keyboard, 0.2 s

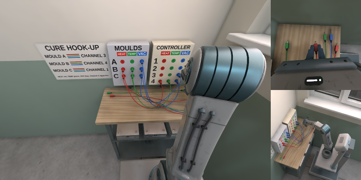R 389 471 466, 49 87 9, 18 0 -98, 13. Base. Camera 539, 0 65 76, 100 0 0

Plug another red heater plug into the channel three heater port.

> a20 r36 s14 q13 x13
